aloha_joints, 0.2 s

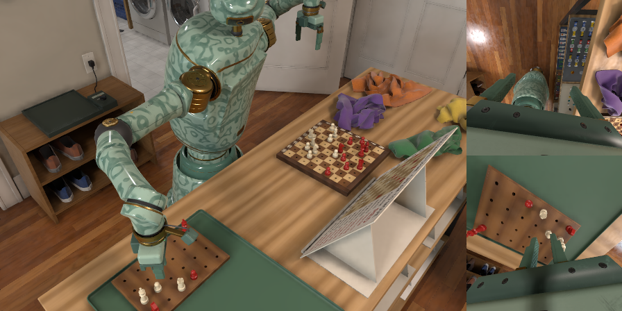R joints 87 102 -66 72 133 -117 -21, 332 -718 872, -1 1 -100, 50 -86 -1, 24. L joints 126 113 -70 140 -137 162 -158, 263 428 947, 1 0 -100, 89 -46 1, 110. Torso joints 153. Base. Camera 742 -1084 1630, -38 67 -64, 88 47 -3
[2.199, 1.973, -1.219, 2.448, -2.392, 2.826, -2.753, 1.00, 1.523, 1.788, -1.147, 1.251, 2.317, -2.047, -0.359, 0.22, 0.153, 0.000, 0.000, 0.000]

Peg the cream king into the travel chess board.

[2.198, 1.973, -1.219, 2.448, -2.393, 2.827, -2.753, 1.00, 1.526, 1.738, -1.129, 1.049, 2.274, -2.063, -0.508, 0.22, 0.153, 0.000, 0.000, 0.000]
